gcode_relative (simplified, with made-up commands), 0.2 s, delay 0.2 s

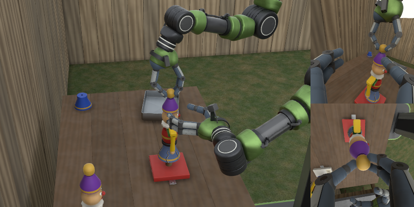R 559 -3 328, -16 15 -98, -98 -10 15, 18, tips 0 -18 145, 12 18 146, -12 17 146. L 549 133 328, 62 -79 0, -79 -62 0, 75, tips 0 47 146, 12 -45 147, -12 -45 147. Base. Camera 789 1138 991, -13 -84 -52, -99 16 0

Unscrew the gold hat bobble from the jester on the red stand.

T1 G91 G1 X0.0 Y0.0 Z0.0 A0.0 B0.0 C0.0 S26.5
T1 M100 (thumb) 0.0 -3.4 -0.5
T1 M100 (index) 0.0 2.9 -0.6
T1 M100 (middle) 0.0 2.7 0.0
T2 G91 G1 X0.0 Y0.0 Z0.0 A0.0 B0.0 C0.0 S75.6
